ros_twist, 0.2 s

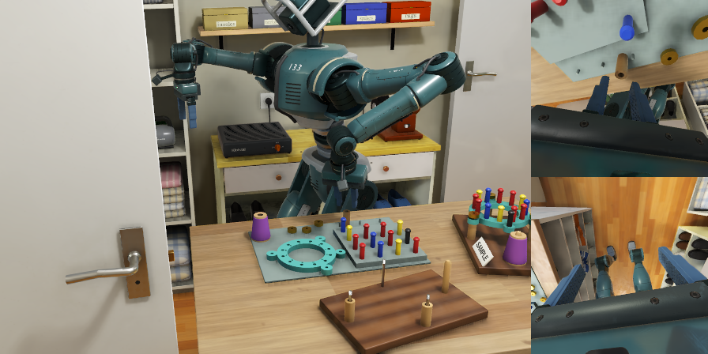R 437 -73 240, 0 0 -100, 0 -100 0, 110. L 132 395 79, -25 -23 -94, 69 -73 0, 31. Base. Camera 859 1546 673, -36 -86 -36, -92 40 -3

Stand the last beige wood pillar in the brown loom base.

right_twist: {linear: {x: 0.000, y: 0.000, z: 0.000}, angular: {x: 0.00, y: 0.00, z: 0.00}}
right_gripper: {position: 0.110}
left_twist: {linear: {x: 0.001, y: 0.003, z: -0.046}, angular: {x: 0.00, y: 0.00, z: 0.00}}
left_gripper: {position: 0.031}
cmd_vel: {linear: {x: 0.000, y: 0.000}, angular: {z: 0.00}}
